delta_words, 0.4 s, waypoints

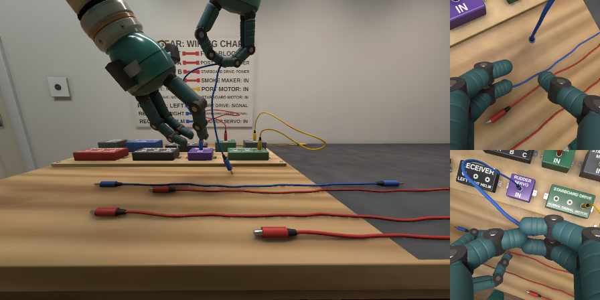R -7 -101 338, -22 91 36, 94 10 33, 0, tips 0 -7 130, 12 3 131, -12 3 131. L -59 29 265, 46 82 34, 80 -22 -56, 26, tips 0 22 146, 12 -21 147, -12 -21 146. Base. Head 0 13. Camera 126, 0 22 98, 100 0 0

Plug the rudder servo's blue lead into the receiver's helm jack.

R up 2t500505497i500496498m500496498 L right 20 down 22 away 3 tipaway 1 cw 6 tipright 4 close 1t500500500i500500500m500500500
